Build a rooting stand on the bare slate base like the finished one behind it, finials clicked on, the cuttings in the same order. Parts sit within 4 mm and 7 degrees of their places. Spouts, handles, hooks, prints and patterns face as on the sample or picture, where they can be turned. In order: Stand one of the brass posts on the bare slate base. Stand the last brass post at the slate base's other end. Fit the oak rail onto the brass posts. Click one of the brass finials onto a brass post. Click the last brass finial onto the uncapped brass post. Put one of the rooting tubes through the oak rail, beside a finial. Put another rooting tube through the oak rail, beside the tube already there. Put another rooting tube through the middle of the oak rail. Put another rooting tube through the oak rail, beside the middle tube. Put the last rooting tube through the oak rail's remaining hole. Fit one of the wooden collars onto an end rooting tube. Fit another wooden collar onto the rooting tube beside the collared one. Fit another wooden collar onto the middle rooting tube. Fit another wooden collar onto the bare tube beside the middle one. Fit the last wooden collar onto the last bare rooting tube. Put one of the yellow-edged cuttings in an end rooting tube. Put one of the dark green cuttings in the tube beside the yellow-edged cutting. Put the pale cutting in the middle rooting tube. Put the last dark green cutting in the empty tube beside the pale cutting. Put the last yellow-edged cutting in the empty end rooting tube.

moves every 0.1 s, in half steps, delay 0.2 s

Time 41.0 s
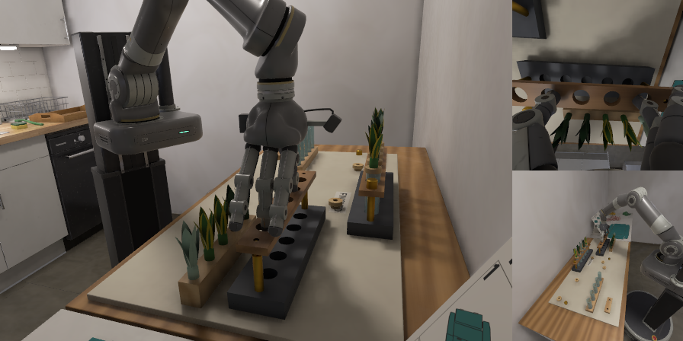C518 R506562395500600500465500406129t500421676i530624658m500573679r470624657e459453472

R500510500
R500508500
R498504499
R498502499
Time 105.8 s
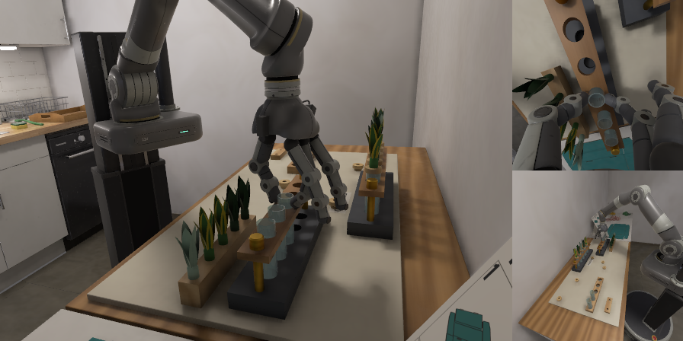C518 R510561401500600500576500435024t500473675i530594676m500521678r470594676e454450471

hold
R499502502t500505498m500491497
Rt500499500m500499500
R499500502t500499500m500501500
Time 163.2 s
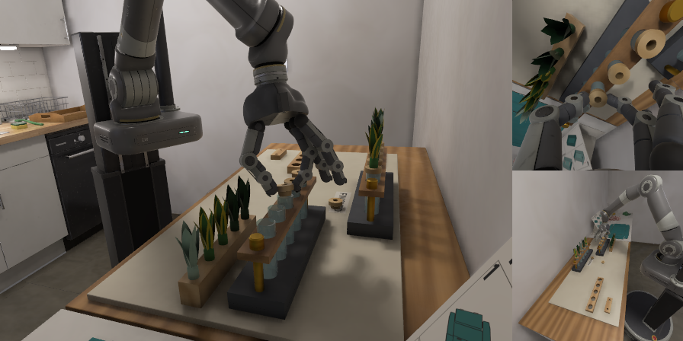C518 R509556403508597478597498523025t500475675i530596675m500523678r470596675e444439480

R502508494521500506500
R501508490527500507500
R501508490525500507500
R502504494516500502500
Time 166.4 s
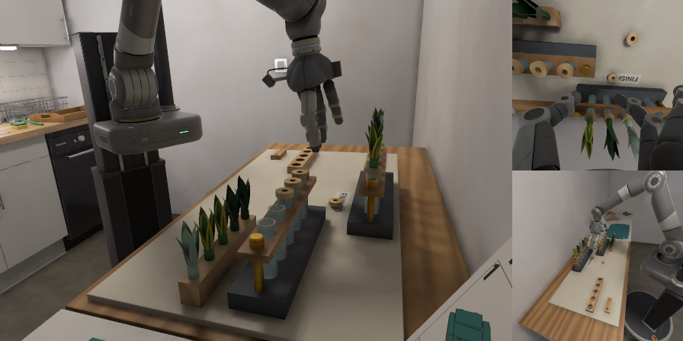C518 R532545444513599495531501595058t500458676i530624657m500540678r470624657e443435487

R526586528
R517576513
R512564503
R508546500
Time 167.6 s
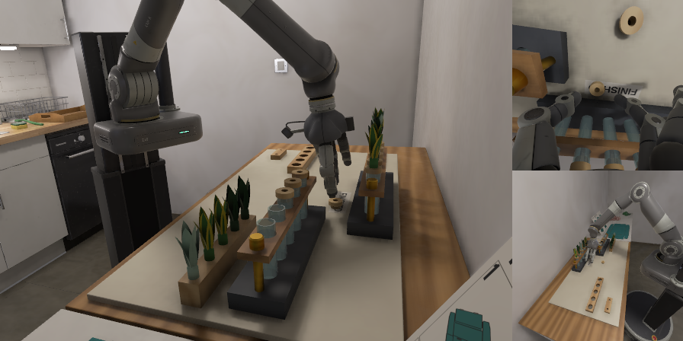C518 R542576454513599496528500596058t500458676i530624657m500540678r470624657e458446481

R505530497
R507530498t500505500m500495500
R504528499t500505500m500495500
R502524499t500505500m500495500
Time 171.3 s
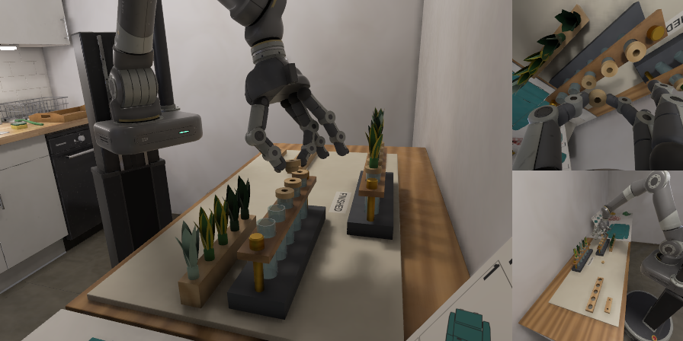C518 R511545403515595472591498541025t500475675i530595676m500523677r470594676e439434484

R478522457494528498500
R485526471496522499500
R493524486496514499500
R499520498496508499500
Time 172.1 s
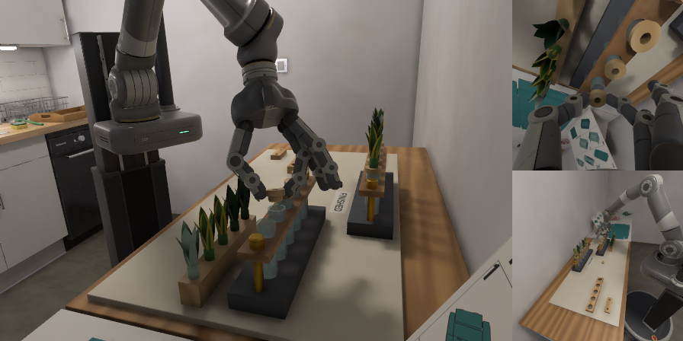C518 R504553390507593463599497513025t500475675i530595676m500523677r470594676e445438481

hold
R500502500
R500508500502502499500
R501510498505502497500
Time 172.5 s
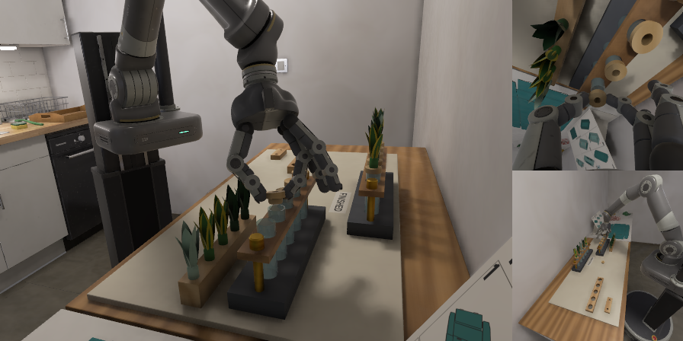C518 R504553390507593463599497513025t500475675i530595676m500523677r470594676e445438481

R501510498
R500510500502500499500
R501508502504500499500
R499504504504500501500
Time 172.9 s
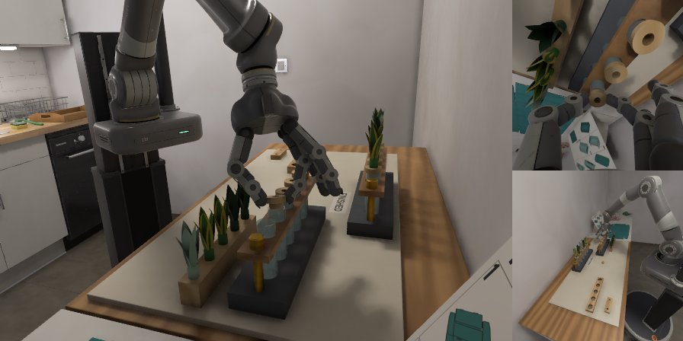C518 R504556390508594466599496512025t500475675i530595676m500523677r470594676e445439479

R498504499510500503500
R501504496518500503500
R500506492524498502500
R501508490528498503500
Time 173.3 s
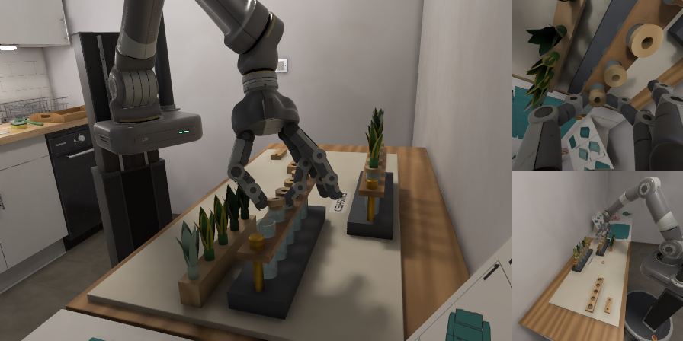C518 R504557390507596473599496512025t500475675i530595676m500523677r470594676e445442475

R500506492522500502500
R501504496510500501500
hold
hold
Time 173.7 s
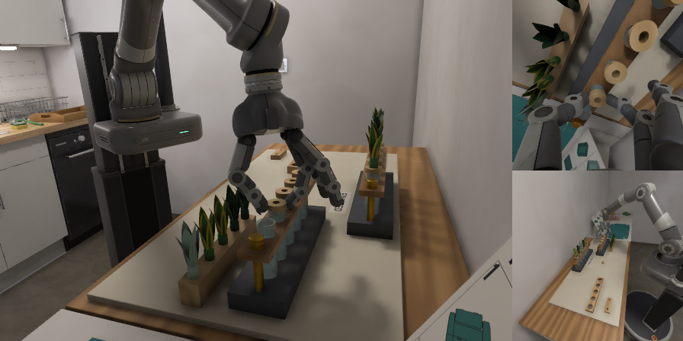C518 R504558389506599488599495512025t500475675i530595676m500523677r470594676e445447468

Rt500518494m500473489
Rt500509497m500486495
R499502502t500499500m500500501
R499500502t500498500m500501500
R500498500t500497500m500502500
R500486500t500496500m500503499
R499470502t500491500i500510495m500510500r500510495
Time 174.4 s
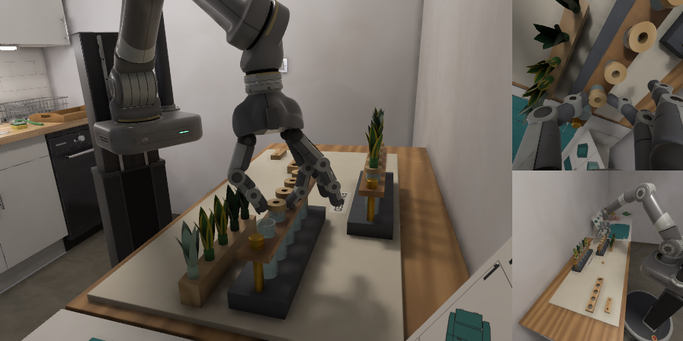C518 R504558389506599488599496512029t500473675i530595676m500525678r470594676e445447468

R500452515500506500500t500486500i500517491m500514500r500516492
R503446534502514501500t500489501i500519489r500521488
R510458563503520503500i500516489r500516490
R515474589503524503500i500512490r500513491
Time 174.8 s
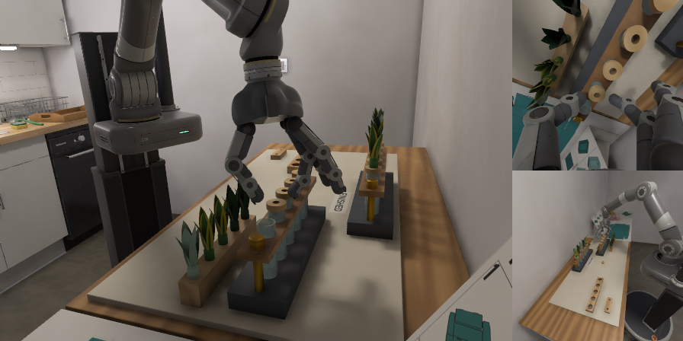C518 R504552391506599488599495510044t500465675i530603673m500533678r470602672e444445470

R516490602504524501500t500498500i500510492r500509493
R514500603504524501500i500507494r500507494
R514508603506524502500
R516512604506524502500r500503498
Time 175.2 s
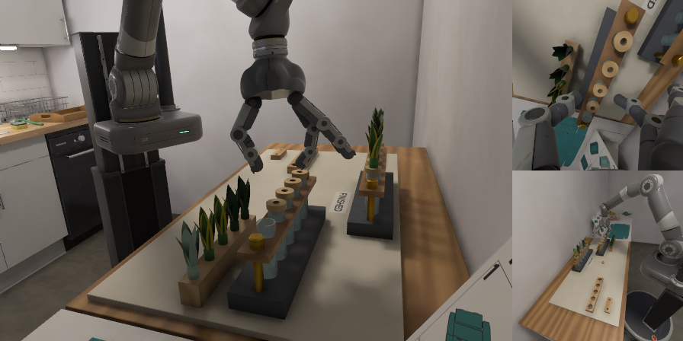C518 R507545409503599490600496493058t500459676i530620660m500540678r470620661e443437482

R517516604506524502500i500501499
R516518604506526502500
R514522601504526501500
R514526601504524499500
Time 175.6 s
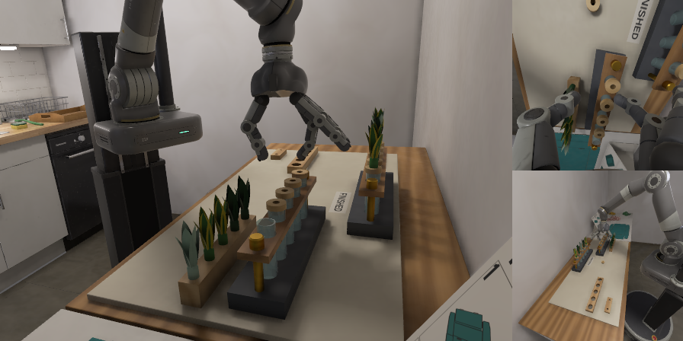C518 R511548435501600493596498472059t500458676i530624657m500540678r470625656e444431495

R515532599506524500500
R514540595506524500500
R512554586504524499500
R511562575504524499500
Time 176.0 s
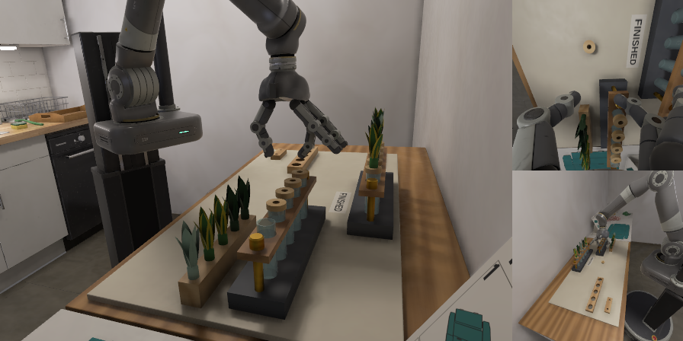C518 R515555457500600496588499453059t500458676i530624657m500540678r470625657e445430502

R509564552504520499500
R504562530504516499500
R500548515502512499500
R498532506501506498500
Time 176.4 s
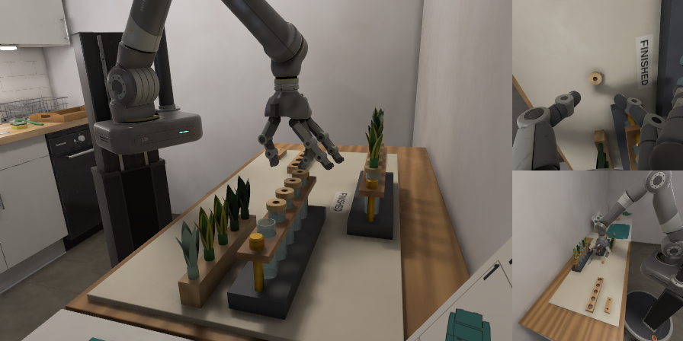C518 R517569472499600499579500439059t500458676i530624657m500540678r470625657e452433502

R499518502501502498500
R501510498
hold
hold
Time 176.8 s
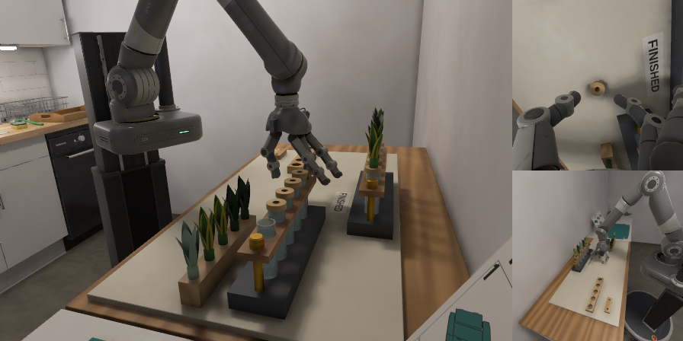C518 R517575473500600500576500435059t500458676i530624657m500540678r470625657e455435501

hold
R500510500t500505500m500496500
R499522498
R499530498
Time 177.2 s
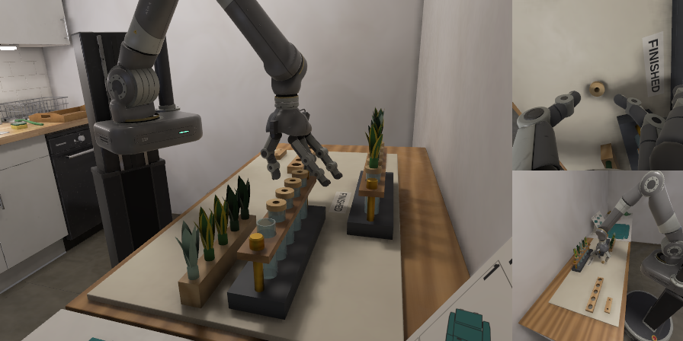C518 R517576473500600500576500435058t500458676i530624657m500539678r470625657e455435501

R500532500t500505500m500496500
R500530500t500505500m500496500
R500524500t500505500m500496500
R500516500t500505500m500496500
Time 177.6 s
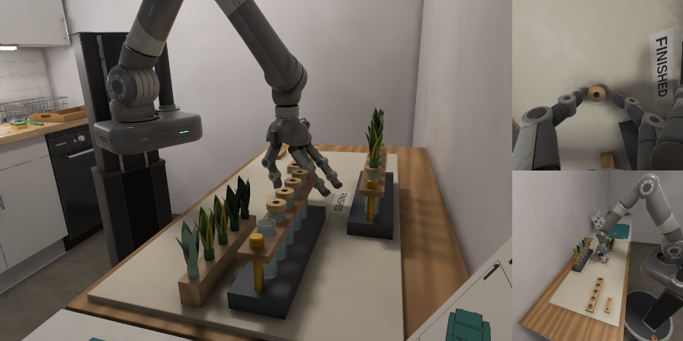C518 R517583473500600500576500435047t500464676i530624657m500534678r470625657e459438499

R500510500t500505500m500496501
Rt500505500m500496500
Rt500505500m500496500
Rt500505500m500495500
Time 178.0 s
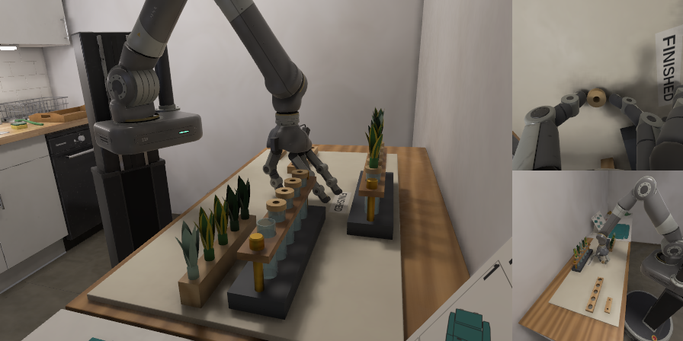C518 R517586473500600500576500435037t500469676i530624657m500530678r470625657e461440498

Rt500505500
Rt500505500m500496500
Rt500501500m500499500
R498496499t500507498i500497503m500487496r500498502
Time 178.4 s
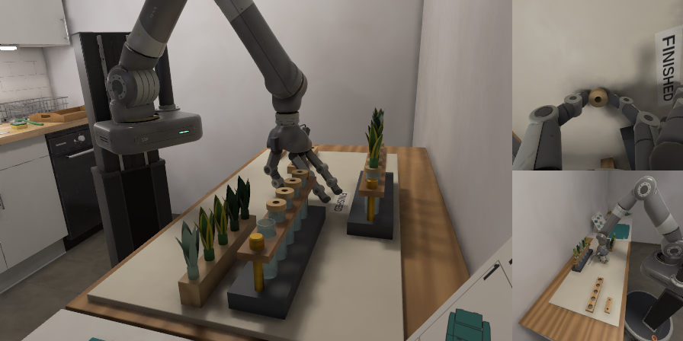C518 R517586473500600500576500435030t500473676i530624657m500526678r470625657e461440498

R498482499500502500500t500514494i500494505m500475490r500494505
R500464500t500520492i500493506m500468486r500491508
R500444500498500501500i500492506m500470487r500492507
R499424496497502503500t500520492i500492506m500469487r500492506
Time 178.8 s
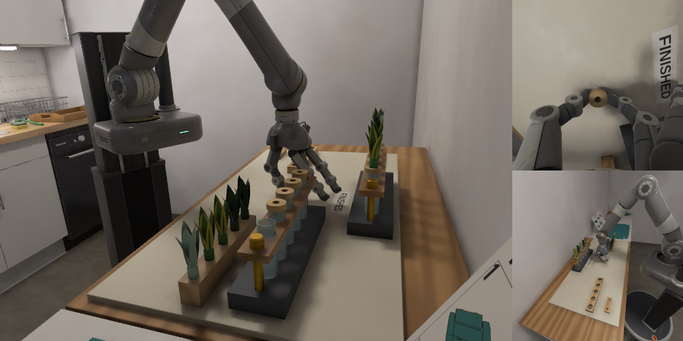C518 R517582473500600500576500435026t500475675i530619661m500524677r470620661e458437499

R497408489497502503500i500492506r500492506
R497400479495502505500i500492505r500494504
R495402465495502505500i500492505r500498501
R493410450497502505500i500492505
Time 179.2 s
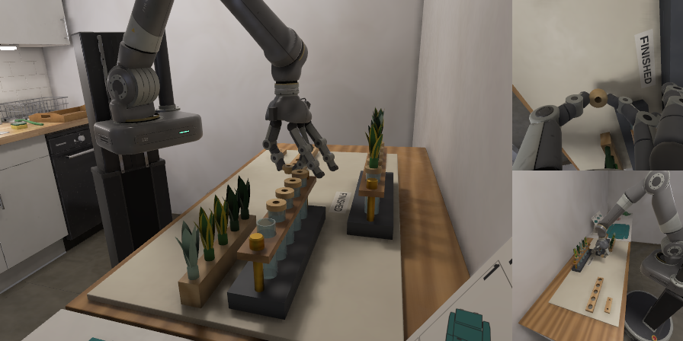C518 R517565471499600497575499434025t500476675i530611667m500524677r470609669e451432504

R486432428497504505500i500492505r500502499
R485458411495504505500i500492504
R485480401495502505500
R483492396495502505500i500495502
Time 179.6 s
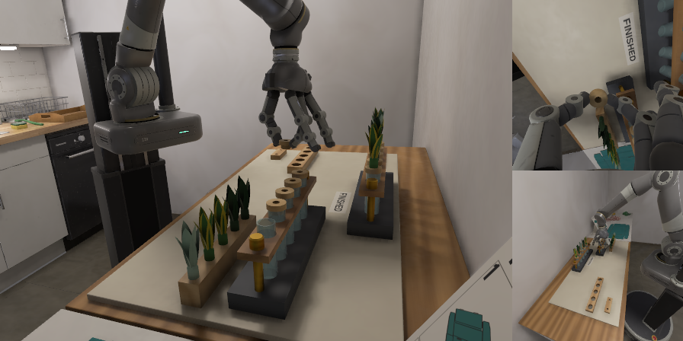C518 R514547455495600493574499432025t500476675i530601674m500524677r470605672e444428505

R481500395495502503500i500496502
R481500395495502503500
R483498396495502505500
R484498396493502504500
